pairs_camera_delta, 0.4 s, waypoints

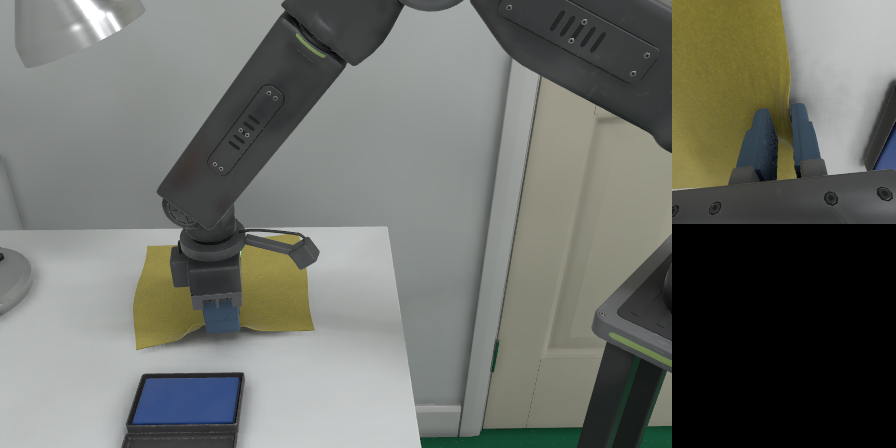R -133 107 773, 0 83 55, 14 55 -83, 16. Camera 1274, 0 -85 -53

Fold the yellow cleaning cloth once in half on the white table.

position x=+0 y=+0 z=+0 rotation rx=+0.0 ry=-0.1 rz=+0.0 grip=-16
